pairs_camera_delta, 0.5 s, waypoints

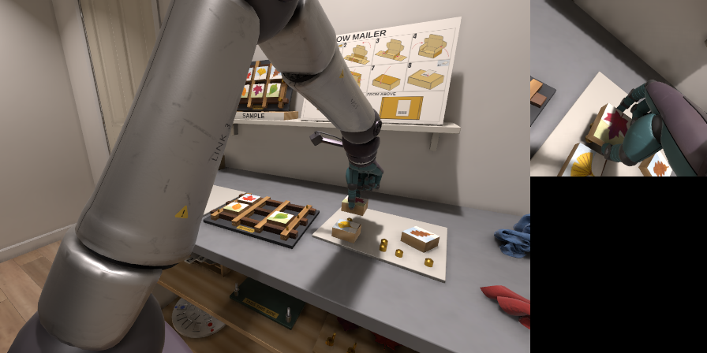R 242 62 637, 1 95 30, 55 -25 79, 34, tips 15 13 124, 15 78 125, 7 45 63, -10 42 56, -22 42 51. Base. Camera 1153, -1 -96 -30

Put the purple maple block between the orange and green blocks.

position x=-134 y=-5 z=+14 rotation rx=-0.1 ry=-2.2 rz=-0.3 grip=-15 thumb thumb_x=+1 thumb_y=+19 thumb_z=-2 index index_x=+2 index_y=-18 index_z=-3 middle middle_x=+0 middle_y=+0 middle_z=+0 ring ring_x=+0 ring_y=+2 ring_z=-1 little little_x=+0 little_y=+0 little_z=+0 | base forward=+0 left=+0 turn_left=+0.0
